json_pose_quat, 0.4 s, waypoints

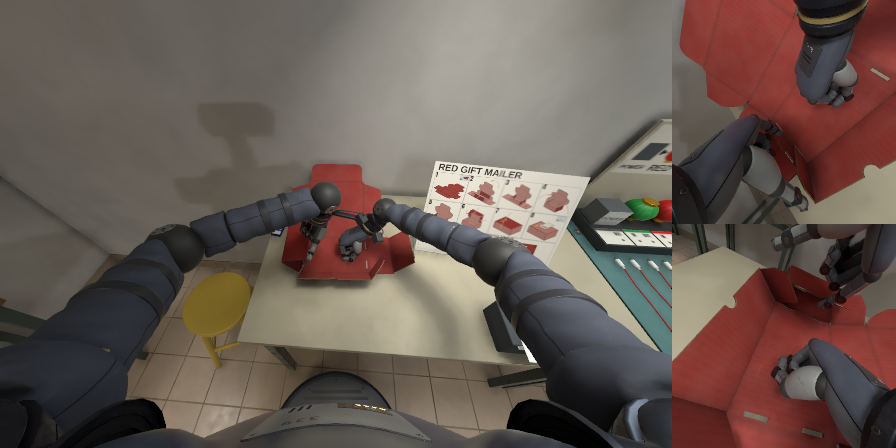R 528 -50 769, -26 -6 -96, 15 98 -10, 0, tips 35 65 99, 20 42 63, 6 40 64, -10 37 58, -22 38 54. L 507 75 873, -42 34 -84, -89 2 45, 69, tips 15 12 123, 15 -101 125, 6 -43 74, -10 -41 66, -22 -39 60. Base. Head 0 50. Camera 121 0 1442, 64 0 -76, 0 -100 0
{"right": {"position": [0.528, -0.050, 0.769], "rotation": [0.128, -0.079, -0.988, 0.039], "gripper": 0.000, "thumb": [0.035, 0.065, 0.099], "index": [0.020, 0.042, 0.063], "middle": [0.006, 0.040, 0.064], "ring": [-0.010, 0.037, 0.058], "little": [-0.022, 0.038, 0.054]}, "left": {"position": [0.507, 0.075, 0.873], "rotation": [0.044, 0.642, -0.713, -0.279], "gripper": 0.069, "thumb": [0.015, 0.012, 0.123], "index": [0.015, -0.101, 0.125], "middle": [0.006, -0.043, 0.074], "ring": [-0.010, -0.041, 0.066], "little": [-0.022, -0.039, 0.060]}, "base": [0.000, 0.000, 0.000], "head": [0.002, 0.874]}

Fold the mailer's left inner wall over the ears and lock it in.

{"right": {"position": [0.526, -0.058, 0.747], "rotation": [0.126, -0.082, -0.987, 0.061], "thumb": [0.028, 0.043, 0.118], "ring": [-0.010, 0.037, 0.059], "little": [-0.022, 0.037, 0.055]}, "left": {"position": [0.505, 0.094, 0.888], "rotation": [0.030, 0.657, -0.713, -0.243], "gripper": 0.072, "thumb": [0.015, 0.013, 0.122], "index": [0.015, -0.106, 0.123], "little": [-0.021, -0.039, 0.059]}, "head": [0.003, 0.872]}
